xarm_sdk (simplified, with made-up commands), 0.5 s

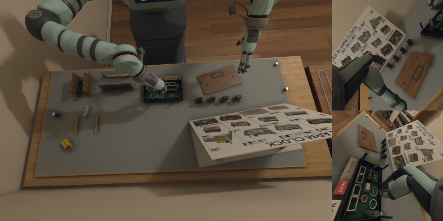R 561 1 82, 0 0 -100, 51 86 0, 9, tips 13 25 105, 13 56 105, 5 38 53. L 468 320 137, 0 0 -100, -100 9 0, 81, tips 13 22 97, 18 -100 98, 4 -101 99. Base. Camera 813 46 682, -27 -3 -96, 5 100 -5
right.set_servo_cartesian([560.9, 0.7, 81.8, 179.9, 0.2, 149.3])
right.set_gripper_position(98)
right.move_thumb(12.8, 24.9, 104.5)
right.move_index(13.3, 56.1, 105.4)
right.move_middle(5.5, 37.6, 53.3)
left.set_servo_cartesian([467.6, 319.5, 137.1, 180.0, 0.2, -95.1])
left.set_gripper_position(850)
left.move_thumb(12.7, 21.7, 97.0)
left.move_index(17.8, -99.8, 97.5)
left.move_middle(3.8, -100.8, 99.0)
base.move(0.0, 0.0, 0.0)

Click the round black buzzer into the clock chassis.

right.set_servo_cartesian([560.3, 0.9, 43.9, 179.8, 0.1, 149.8])
right.set_gripper_position(0)
right.move_thumb(13.7, 35.3, 101.7)
right.move_index(13.9, 46.1, 103.1)
left.set_servo_cartesian([467.7, 319.2, 137.0, 179.9, 0.2, -95.1])
left.set_gripper_position(846)
left.move_thumb(12.7, 21.7, 96.9)
left.move_index(18.2, -100.7, 97.1)
left.move_middle(3.8, -101.4, 98.9)
base.move(0.1, 0.0, 0.0)
